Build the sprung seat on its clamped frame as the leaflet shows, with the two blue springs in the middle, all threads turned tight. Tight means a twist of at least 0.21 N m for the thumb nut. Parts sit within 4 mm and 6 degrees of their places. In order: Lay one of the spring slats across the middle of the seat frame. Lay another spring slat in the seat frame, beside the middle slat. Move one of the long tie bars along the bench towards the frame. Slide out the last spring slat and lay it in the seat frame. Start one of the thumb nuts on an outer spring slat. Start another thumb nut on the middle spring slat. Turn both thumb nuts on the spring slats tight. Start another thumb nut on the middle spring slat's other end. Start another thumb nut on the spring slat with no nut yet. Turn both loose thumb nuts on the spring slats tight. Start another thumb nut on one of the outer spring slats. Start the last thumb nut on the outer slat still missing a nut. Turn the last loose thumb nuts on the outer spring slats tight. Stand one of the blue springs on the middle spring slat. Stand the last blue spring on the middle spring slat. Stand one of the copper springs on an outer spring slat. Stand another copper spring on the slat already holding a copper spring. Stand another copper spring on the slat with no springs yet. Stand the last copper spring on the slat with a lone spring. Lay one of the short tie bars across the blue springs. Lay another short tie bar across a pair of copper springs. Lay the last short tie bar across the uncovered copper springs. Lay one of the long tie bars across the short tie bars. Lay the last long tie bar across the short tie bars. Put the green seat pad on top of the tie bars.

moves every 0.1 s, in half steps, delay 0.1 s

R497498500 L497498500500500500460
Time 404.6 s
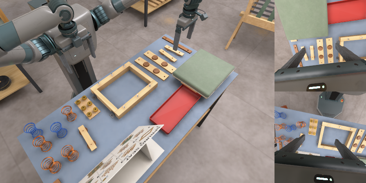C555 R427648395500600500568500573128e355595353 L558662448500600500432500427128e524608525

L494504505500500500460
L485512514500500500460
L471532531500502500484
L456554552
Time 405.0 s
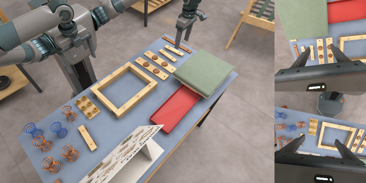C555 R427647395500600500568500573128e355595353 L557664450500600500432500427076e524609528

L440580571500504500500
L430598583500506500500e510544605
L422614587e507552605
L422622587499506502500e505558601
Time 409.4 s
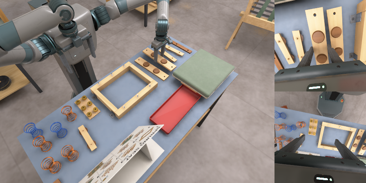C555 R427647395500600500568500573128e355595353 L528713472500600500428500431057e530634555

L387410389e499412372
L378424382e494418359
L374436380499498502500e486424350
L371446377e478430343
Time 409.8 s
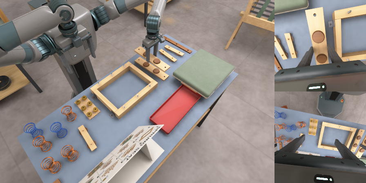C555 R427648395500600500568500573128e355595353 L511700455501600500428501431057e529621534

L371452375e469436339
L370458372e459442336
L370466372e449452337
L372484376e445466339
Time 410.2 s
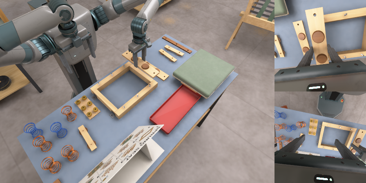C555 R427648395500600500568500573128e355595353 L491692435500600501428501430057e523610508

L381508384499498502500e445484346
L405548409e459508371
L433578436
L464586465497500500500
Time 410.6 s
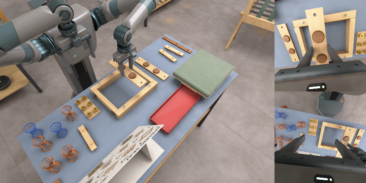C555 R426648395500600500568500573128e355595353 L474695417500600501429501429057e516609486

L484572484
L495544497
hold
hold
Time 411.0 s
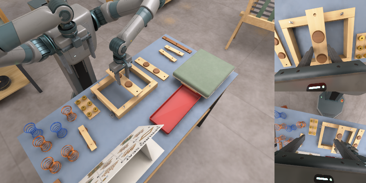C555 R427648395500600500568500573128e355595353 L471706414500600500429500430057e516613481

hold
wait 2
L500498503
hold
L501500506
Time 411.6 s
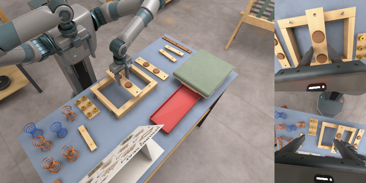C555 R427648395500600500568500573128e355595353 L470706414500600500429500430057e516614481

hold
hold
L500498503
hold
hold
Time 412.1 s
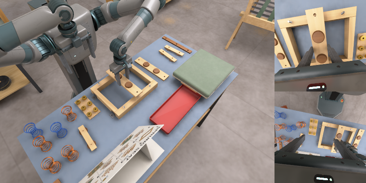C555 R427648395500600500568500573128e355595353 L471706414500600500429500430057e516614482

L500508503
L500518503
L500526503
L500528503
L499528502
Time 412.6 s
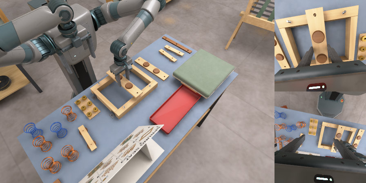C555 R427648395500600500568500573128e355595353 L471710414500600500429500430057e517616481

L499528502
L499526502
L499522502
L499516502
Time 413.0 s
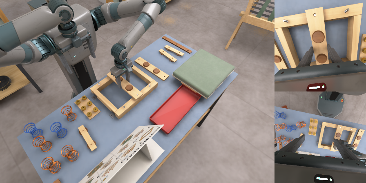C555 R427648395500600500568500573128e355595353 L471715414500600500429500430057e517618479

hold
hold
hold
L500500503500500500515
hold
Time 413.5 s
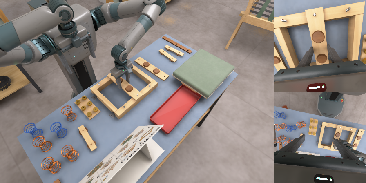C555 R427648395500600500568500573128e355595353 L471716414500600500429500430057e518619479

hold
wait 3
L499496502
L499484502
L501468506e496482509
